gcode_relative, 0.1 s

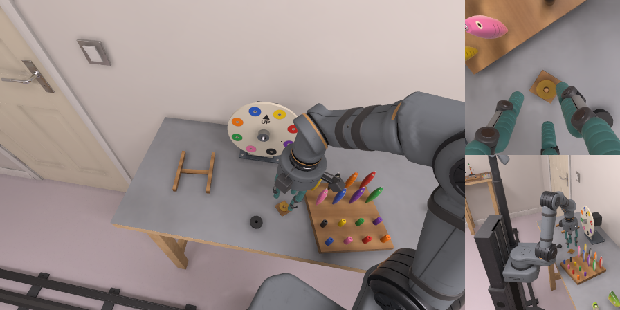R 345 243 69, 4 1 -100, -69 -72 -4, 46. Base. Camera 3 210 667, 51 33 -79, 55 -84 0

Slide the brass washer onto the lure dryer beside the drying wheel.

G91 G1 X-0.4 Y-0.1 Z-4.3 A-0.2 B0.4 C0.1 S45.8
